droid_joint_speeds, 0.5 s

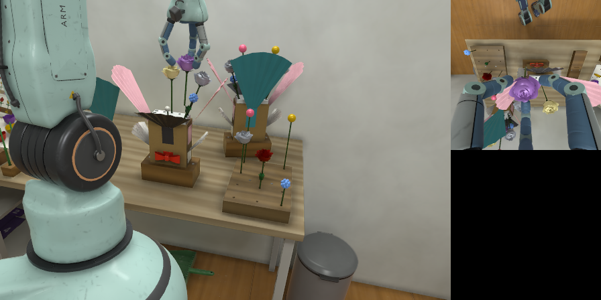R joints 46 -5 106 8 73 -79, 274 -249 375, 4 2 -100, 86 51 4, 50, tips 0 -33 146, 29 17 147, -29 16 147. Torso joints 273. Base. Camera -524 -73 570, 83 -31 -47, -31 -95 7

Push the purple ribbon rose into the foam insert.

[-0.12, 0.11, -0.04, 0.17, -0.14, 0.03, 0.67, 0.000, 0.000, 0.000, 0.000, 0.000, 0.000, 0.000, 0.000, 0.000, 0.000, 0.000, 0.000, 0.000]
